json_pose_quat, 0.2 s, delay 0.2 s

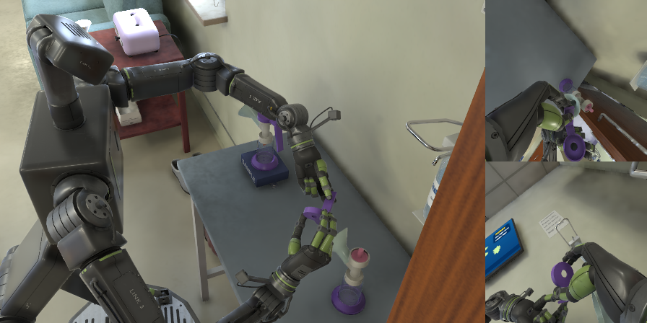R 529 -206 257, 43 81 40, 49 -58 65, 56, tips 15 11 125, 24 82 126, 6 82 126, -10 40 66, -21 39 60. L 591 -127 230, 3 -100 -8, -30 -9 95, 2, tips 15 -37 124, 22 -54 126, 6 -55 125, -10 -43 56, -22 -41 51. Base. Camera 242 -894 1095, 13 73 -68, 98 -17 0
{"right": {"position": [0.529, -0.206, 0.257], "rotation": [0.123, -0.324, -0.441, -0.828], "gripper": 0.056, "thumb": [0.015, 0.011, 0.125], "index": [0.024, 0.082, 0.126], "middle": [0.006, 0.082, 0.126], "ring": [-0.010, 0.040, 0.066], "little": [-0.021, 0.039, 0.060]}, "left": {"position": [0.591, -0.127, 0.230], "rotation": [0.668, 0.728, -0.102, 0.117], "gripper": 0.002, "thumb": [0.015, -0.037, 0.124], "index": [0.022, -0.054, 0.126], "middle": [0.006, -0.055, 0.125], "ring": [-0.010, -0.043, 0.056], "little": [-0.022, -0.041, 0.051]}, "base": [0.000, 0.000, 0.000]}

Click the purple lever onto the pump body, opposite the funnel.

{"right": {"position": [0.530, -0.206, 0.257], "gripper": 0.047, "thumb": [0.015, 0.012, 0.125], "index": [0.024, 0.074, 0.126], "middle": [0.006, 0.077, 0.126]}, "left": {"gripper": 0.000, "thumb": [0.018, -0.059, 0.115], "index": [0.020, -0.040, 0.121], "middle": [0.005, -0.045, 0.120], "little": [-0.021, -0.041, 0.051]}, "base": [0.000, 0.000, -0.001]}
